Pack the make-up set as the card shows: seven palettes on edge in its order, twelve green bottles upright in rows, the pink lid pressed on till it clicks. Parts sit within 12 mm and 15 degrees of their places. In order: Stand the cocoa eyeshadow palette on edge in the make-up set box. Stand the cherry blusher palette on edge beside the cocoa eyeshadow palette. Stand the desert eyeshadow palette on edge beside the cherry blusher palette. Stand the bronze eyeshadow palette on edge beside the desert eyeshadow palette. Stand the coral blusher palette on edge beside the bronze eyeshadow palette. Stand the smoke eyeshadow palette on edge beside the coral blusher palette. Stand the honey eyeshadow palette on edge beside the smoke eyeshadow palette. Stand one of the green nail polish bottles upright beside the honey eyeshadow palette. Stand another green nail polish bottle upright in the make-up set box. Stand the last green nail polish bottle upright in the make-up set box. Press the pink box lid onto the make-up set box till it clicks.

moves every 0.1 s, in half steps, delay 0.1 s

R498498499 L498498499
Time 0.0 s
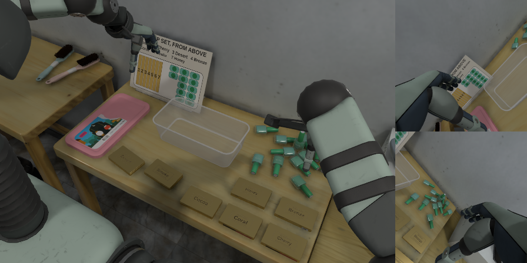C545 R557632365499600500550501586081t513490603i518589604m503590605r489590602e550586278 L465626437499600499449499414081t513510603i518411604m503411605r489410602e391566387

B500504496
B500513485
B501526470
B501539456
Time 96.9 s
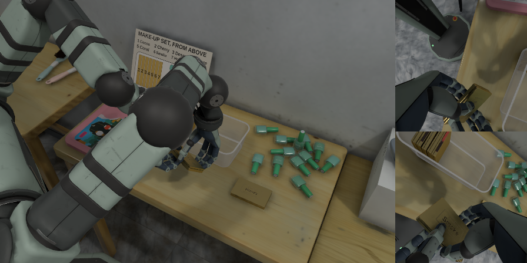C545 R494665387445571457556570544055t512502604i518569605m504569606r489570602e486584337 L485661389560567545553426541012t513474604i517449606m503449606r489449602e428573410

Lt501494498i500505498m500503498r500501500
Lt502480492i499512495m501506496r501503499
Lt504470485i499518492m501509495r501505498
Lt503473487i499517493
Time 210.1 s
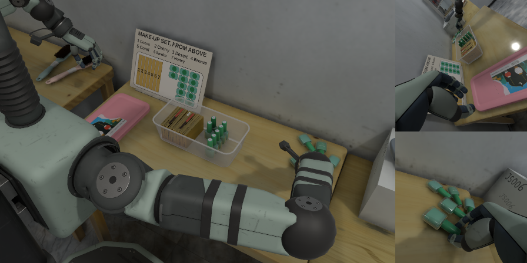C545 R576697402484593533589500545006t513524605i513550605m506537561r492534555e539620316 L414657475500600500401500512023t512478604i518443605m504443606r489443602e331612451

R497482503
R495464509i500499500
R491458516
R487458521
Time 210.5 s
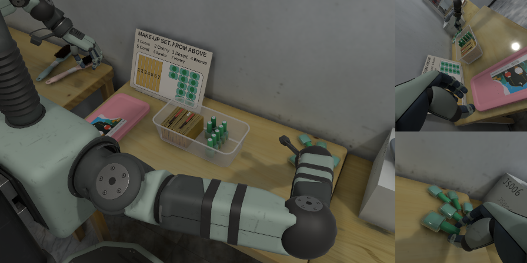C545 R575692403484593533589500545007t512524605i513550605m506537561r492534555e539619315 L414657475500600500401500512023t512478604i518443605m504443606r489443602e331612451

R483462528
R483468530
R488480517
R496492505
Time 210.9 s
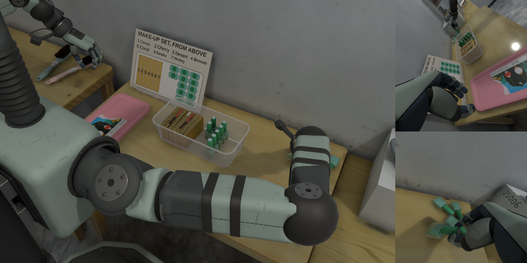C545 R572685410484593533589500545006t512525605i513551606m506537561r492534555e539615319 L414657475500600500401500512023t512478604i518443605m504443606r489443602e331612451

hold
hold
hold
hold
R498496499t501506498i501494498m500500499r500500499
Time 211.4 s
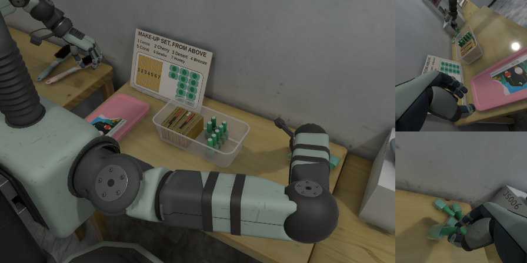C545 R572685410483593533589500545006t512525605i513551606m506537561r492534555e539614319 L414657475500600500401500512023t512478604i518443605m504443606r489443602e331612451

R498490499t501511497i502490497m500500498r500500498
R498466499t502515496i503486495m500500497r500500497
R499444498500496500500t501514496
R498438499500478492500i502486495m500500497r500500498
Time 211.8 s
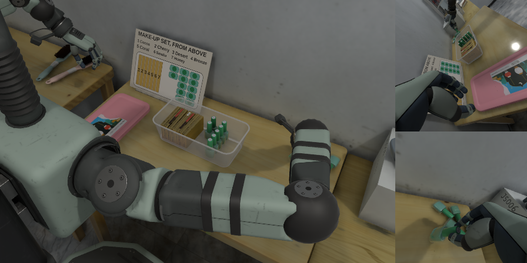C545 R572680410483593533589500545004t513527604i514549605m506537559r492534552e539614319 L414657475500600500401500512023t512478604i518443605m504443606r489443602e331612451

R496446499498458485500r500500498
R496450501499448483500t503514496m500500497r500500498
R493450502499444481500
R488452505499444481500m500500498r500501498
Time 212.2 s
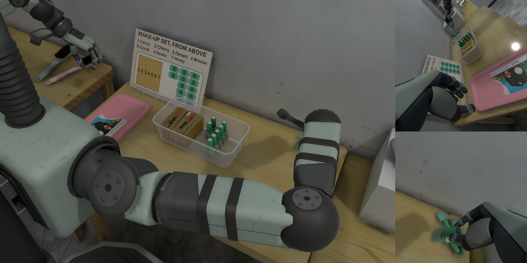C545 R571668410484595528570491571004t511527604i515549606m506537556r492534550e538612315 L414657475500600500401500512023t512478604i518443605m504443606r489443602e331612451

R481456507499446481500
R464468516499446481500t504514495m500501498
R447482524499446481500
R438488527499446481500r500501499e504490520
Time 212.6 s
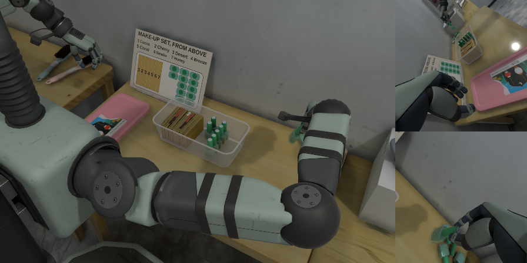C545 R566661413488597521534484593004t512527604i515549606m506538554r492535548e537610315 L414657475500600500401500512023t512478604i518443605m504443606r489443602e331612451

R436492527499446481500e505492525
R436494527499446481500e504484528
R436494527499446481500
R436494527498446480500
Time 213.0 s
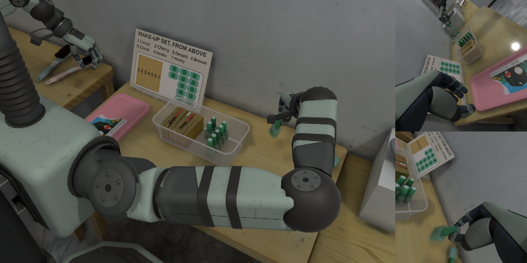C545 R552659419495598517491482598004t513527604i515549606m506538553r492536547e538607320 L414657475500600500401500512023t512478604i518443605m504443606r489443602e331612451

R436496527499446481500
R438494527499446481500
R438496525499446481500
R441496524499446481500
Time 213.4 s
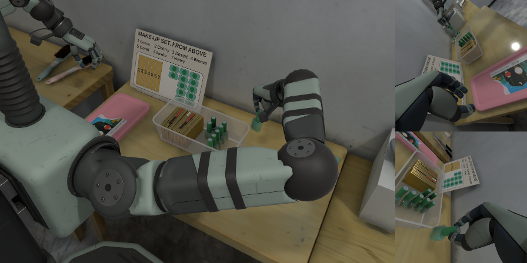C545 R539658425503599516450488586004t513527604i515549606m506538553r492536547e538601328 L414657475500600500401500512023t512478604i518443605m504443606r489443602e331612451

R443500523499448481500
R448504520499448481500
R456506516499450483500
R474504509499468489500t504514496r499501499
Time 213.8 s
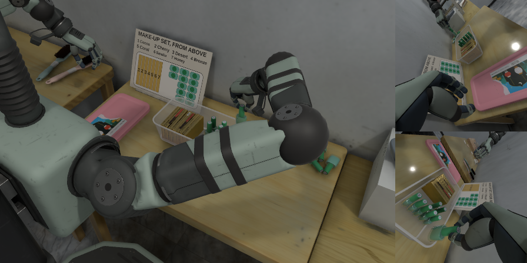C545 R527659430510598518420497559004t513527604i515549606m506538553r492536547e536594340 L414657475500600500401500512023t512478604i518443605m504443606r489443602e331612451

hold
hold
hold
hold
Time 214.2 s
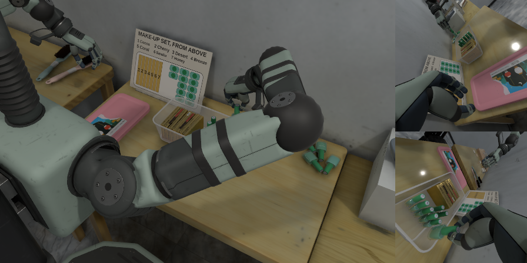C545 R525660431511598519414500552004t515527605i515549606m506538553r491536547e535592344 L414657475500600500401500512023t512478604i518443605m504443606r489443602e331612451

hold
R499504502501512504500
R499512502502522507500
R500528500501518504500
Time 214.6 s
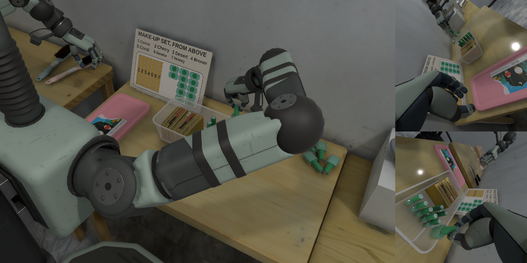C545 R525661431511598519418498557004t515527605i515549606m506538553r491537546e535593344 L413657475500600500401500512023t512478604i518443605m504443606r489443602e331612451

R501540498501508502500e511528503
R501548498
R501550498500502500500
R499548498
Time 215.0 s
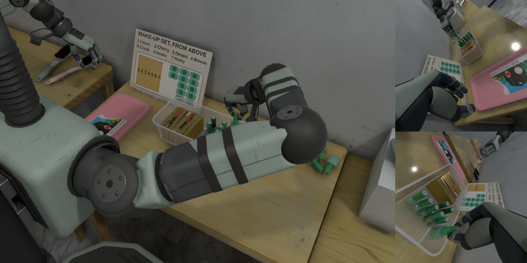C545 R525670431510598518421496562004t515527605i515549606m506538553r491537546e537598343 L414657475500600500401500512023t512478604i518443605m504443606r489443602e331612451

R499546498
R501538502
R502530507
R501520504
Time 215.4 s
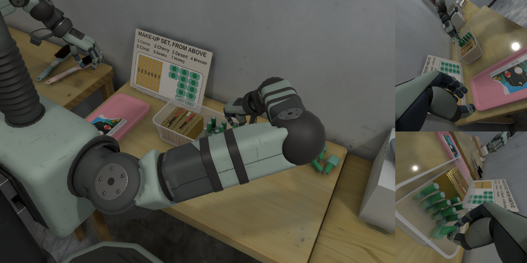C545 R525679432510598518422497562004t515527605i515549606m506538553r491537546e539602346 L414657475500600500401500512023t512478604i518443605m504443606r489443602e331612451

R499512502t501514495
hold
R499500498
hold
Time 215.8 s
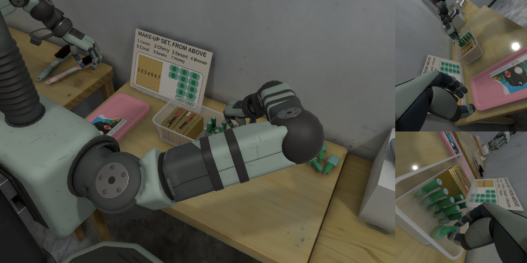C545 R525682433510598518422497562004t515527604i515549606m506538553r491537546e539603347 L414657475500600500401500512023t512478604i518443605m504443606r489443602e331612451

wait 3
R501500496
hold
hold
R499498498
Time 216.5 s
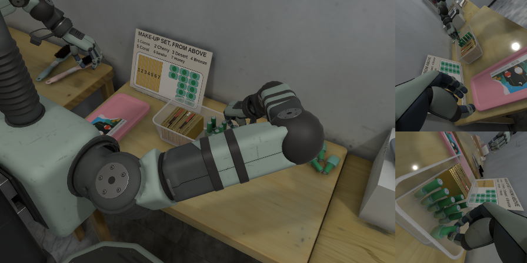C545 R526682432510598518422497562004t515527604i515549606m506538553r491537546e539603347 L414657475500600500401500512023t512478604i518443605m504443606r489443602e331612451

hold
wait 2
Rt500507498i500493498
Rt499500500i500499500
Rt500499500i500501500
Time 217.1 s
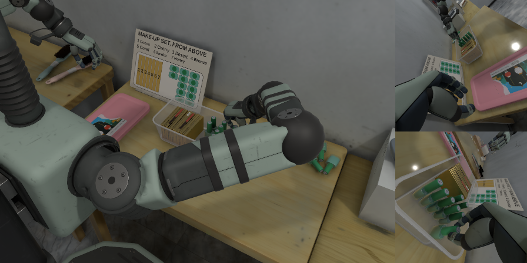C545 R526682432510598518422497562005t514527604i514550606m506538553r491537546e539603347 L414657475500600500401500512023t512478604i518443605m504443606r489443602e331612451

hold
Rt501500500i500501500
Rt500499500
Rt500495500i500505500
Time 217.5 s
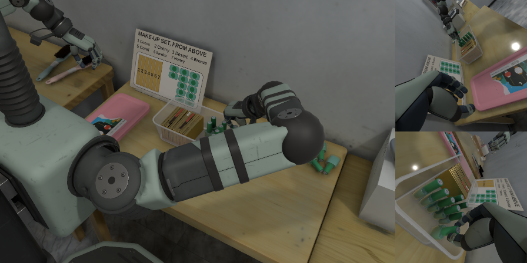C545 R526682432510598518422497562007t514525605i514552606m506538553r491537546e539603347 L414657475500600500401500512023t512478604i518443605m504443606r489443602e331612451

Ri499506499m500499504r500499504
Rt499497500m500498506r501497505
Rt499500500m500499506r501498506
Ri499501500m500500505r500499505
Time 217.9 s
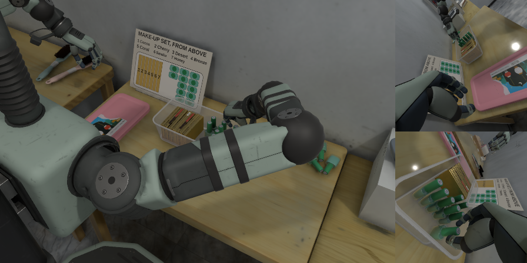C545 R526682432510598518422497562013t514521605i513557605m506536557r491534550e539603347 L414657475500600500401500512023t512478604i518443605m504443606r489443602e331612451

Rt499501500m500500504r500500504
R501488498m500500502
R499468498m500500501
R508452494
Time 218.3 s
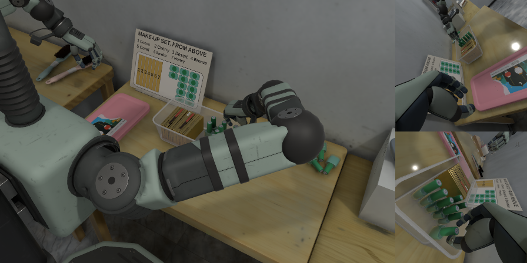C545 R526680432510598518422497562013t513521605i513558605m506536562r492534555e539603347 L414657475500600500401500512023t512478604i518443605m504443606r489443602e331612451

R526450491
R544464486499514502500
R555484485497540503500
R561498485494558505500e505514468
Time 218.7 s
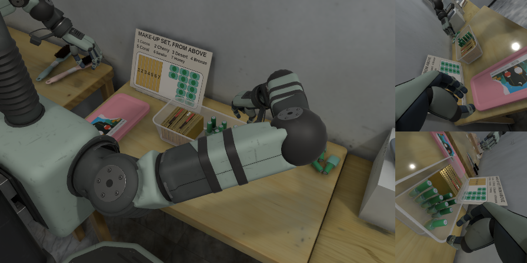C545 R532672430511598517427496568013t513522605i513558605m506536562r492534555e538599343 L413657475500600500401500512023t512478604i518443605m504443606r489443602e331612451

R561500485494564507500e507518471
R560502482496566507500
R562500483498566508500
R562502483498564508500
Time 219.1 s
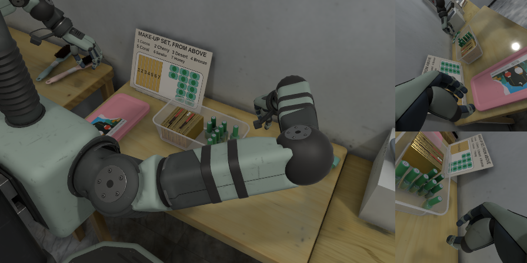C545 R546672427511599507467497595013t513522605i513558605m506536562r492534555e539602336 L414657475500600500401500512023t512478604i518443605m504443606r489443602e331612451

R562502483498564508500
R561502485500564508500
R560500482502566509500
R560500482502566507500
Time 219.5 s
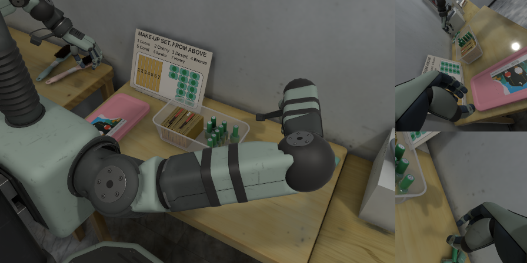C545 R559673424506600501516498599013t513522605i513558605m506536562r492534555e539603334 L414657475500600500401500512023t512478604i518443605m504443606r489443602e331612451

R562500483502564507500
R560502482504564507500
R560502482504564507500
R560502482507564506500e502506528
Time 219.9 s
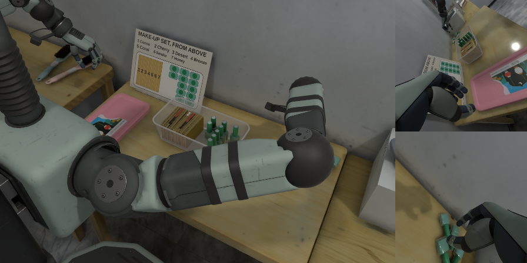C545 R573673420501600501561499579013t513522605i513558605m506536562r492534555e539603336 L414657475500600500401500512023t512478604i518443605m504443606r489443602e331612451

R558504482507566504500e501508532
R551510484507566504500e501508540
R541520487507564504500
R530530490508564502500
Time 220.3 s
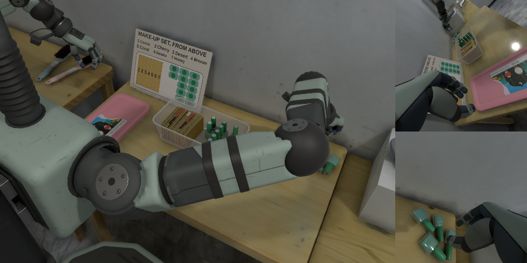C545 R585675417498600507591499541013t513522605i513558605m506536562r492534555e539604342 L414657475500600500401500512023t512478604i518443605m504443606r489443602e331612451

R519536491508564500500
R510538495510564501500
R503540497510566501500
R499532498506550500500
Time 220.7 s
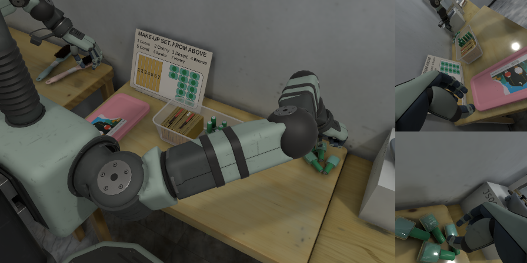C545 R589684416501599513600500493013t513522605i513558605m506536562r492534555e539608354 L414657475500600500401500512023t512478604i518443605m504443606r489443602e331612451

R496516499502524499500
hold
hold
hold
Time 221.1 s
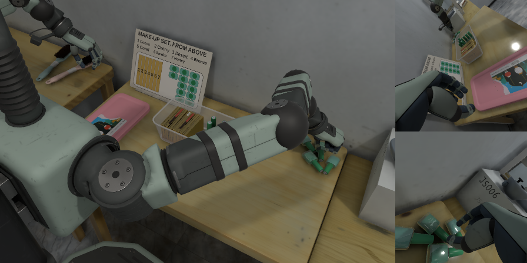C545 R589687416504599515597500476013t513522605i513558605m506536562r492534555e537611361 L414657475500600500401500512023t512478604i518443605m504443606r489443602e331612451

R501514498
R501530496502500501500
R499536496
R499532496
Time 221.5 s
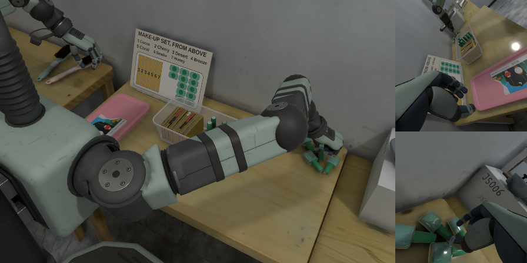C545 R589691416503599515597500476013t513522605i513558605m506536562r492534555e537612361 L414657475500600500401500512023t512478604i518443605m504443606r489443602e331612451

R499528498
R497526497
R501516498
R501504498
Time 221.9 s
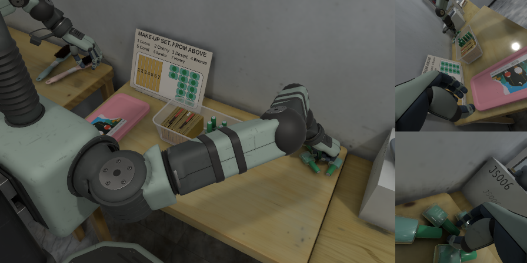C545 R589697416503599515597500476012t513522605i513557605m506536562r492534555e538616362 L413657475500600500401500512023t512478604i518443605m504443606r489443602e331612451

hold
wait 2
Rt500502500i500499500
Rt500505500i500495500
Rt500505500
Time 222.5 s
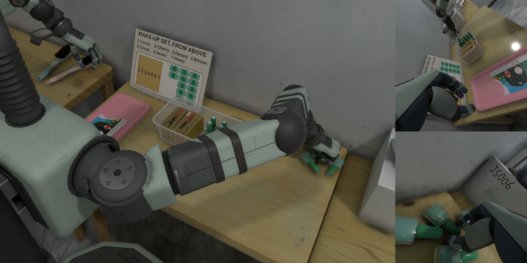C545 R589698416503599515597500476012t513522605i513557605m506536562r492534555e538616362 L414657475500600500401500512023t512478604i518443605m504443606r489443602e331612451

Rt500505500i500495500
Rt500505500i501495500
Rt500501500i500498500
Rt500501499
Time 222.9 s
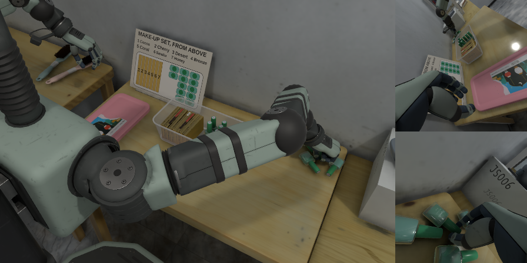C545 R589697416503599515597500476005t513527605i513552606m506536562r492534555e538616362 L414657475500600500401500512023t512478604i518443605m504443606r489443602e331612451

Ri500499499r500500499
Rm500500499
hold
hold
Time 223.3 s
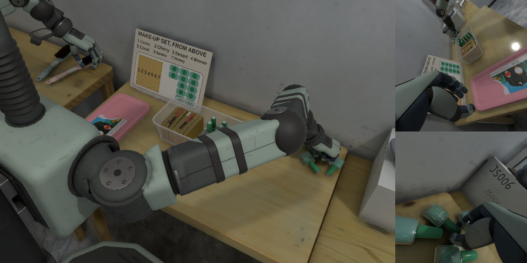C545 R589697416503599515597500476005t513527604i513552605m506536561r492534554e538616362 L414657475500600500401500512023t512478604i518443605m504443606r489443602e331612451

R499482502505500497500
R500464506511500497500
R502456513513500498500
R504458520514500496500
